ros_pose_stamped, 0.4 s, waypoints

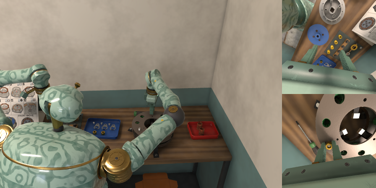R 637 -252 112, 0 0 -100, -100 -4 0, 18. L 359 200 205, 0 0 -100, 77 64 0, 66. Base. Camera -513 -494 991, 81 22 -55, 27 -96 2
right_pose: {position: {x: 0.6369, y: -0.2522, z: 0.1121}, orientation: {x: -0.722, y: 0.692, z: -0.002, w: 0.001}}
right_gripper: {position: 0.0182}
left_pose: {position: {x: 0.3588, y: 0.1999, z: 0.2053}, orientation: {x: 0.423, y: 0.906, z: 0.000, w: 0.002}}
left_gripper: {position: 0.0665}
base: {forward: 0.0000, left: 0.0000, turn_left: 0.000}

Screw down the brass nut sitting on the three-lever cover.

right_pose: {position: {x: 0.6373, y: -0.2505, z: 0.1133}, orientation: {x: -0.334, y: 0.943, z: 0.002, w: 0.002}}
right_gripper: {position: 0.0002}
left_pose: {position: {x: 0.3586, y: 0.2002, z: 0.2053}, orientation: {x: 0.424, y: 0.906, z: 0.000, w: 0.002}}
base: {forward: 0.0000, left: 0.0002, turn_left: 0.000}
